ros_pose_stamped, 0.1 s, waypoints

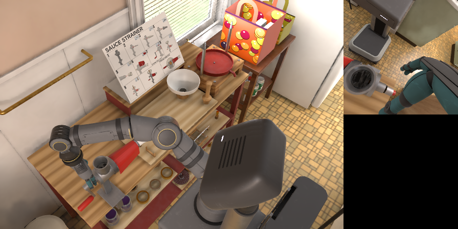R 448 253 276, 40 -17 -90, -88 23 -43, 81, tips 12 -10 103, 18 89 104, 3 89 105. Base. Camera -102 424 1220, 42 -47 -78, -74 -67 1
pose: {position: {x: 0.4483, y: 0.2533, z: 0.2762}, orientation: {x: -0.592, y: 0.775, z: -0.191, w: 0.109}}
gripper: {position: 0.0806}
thumb: {thumb_x: 0.0125, thumb_y: -0.0100, thumb_z: 0.1034}
index: {index_x: 0.0182, index_y: 0.0886, index_z: 0.1045}
middle: {middle_x: 0.0031, middle_y: 0.0889, middle_z: 0.1052}
base: {forward: 0.0000, left: 0.0000, turn_left: 0.000}

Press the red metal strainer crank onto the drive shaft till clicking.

pose: {position: {x: 0.4521, y: 0.2175, z: 0.3278}, orientation: {x: -0.404, y: 0.885, z: -0.231, w: 0.014}}
thumb: {thumb_x: 0.0125, thumb_y: -0.0104, thumb_z: 0.1036}
index: {index_x: 0.0181, index_y: 0.0887, index_z: 0.1045}
middle: {middle_x: 0.0032, middle_y: 0.0893, middle_z: 0.1052}
base: {forward: 0.0003, left: 0.0008, turn_left: 0.000}
